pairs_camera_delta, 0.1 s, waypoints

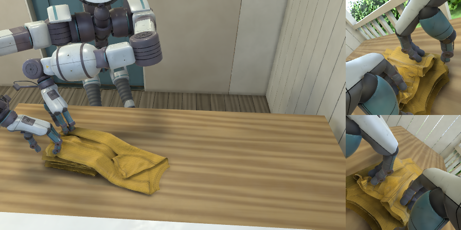R -483 124 1198, 7 78 63, 100 -5 -5, 50, tips 22 23 153, 30 93 154, 5 93 154. L -458 47 1296, 6 80 60, -73 -38 57, 50, tips 21 -22 153, 30 -93 155, 6 -93 154. Base. Camera 944, 0 -77 -63

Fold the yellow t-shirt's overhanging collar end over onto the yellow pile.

R: position x=+0 y=+0 z=+0 rotation rx=+0.1 ry=+0.4 rz=+0.5 grip=+1 thumb thumb_x=+0 thumb_y=-1 thumb_z=+0 index index_x=+0 index_y=+0 index_z=+0 middle middle_x=+0 middle_y=-1 middle_z=+0 | L: position x=-2 y=-1 z=+1 rotation rx=+0.0 ry=+0.3 rz=+0.2 grip=+1 thumb thumb_x=+0 thumb_y=+0 thumb_z=+0 index index_x=+0 index_y=+0 index_z=+0 middle middle_x=+0 middle_y=+0 middle_z=+0 | base forward=+0 left=+0 turn_left=+0.0
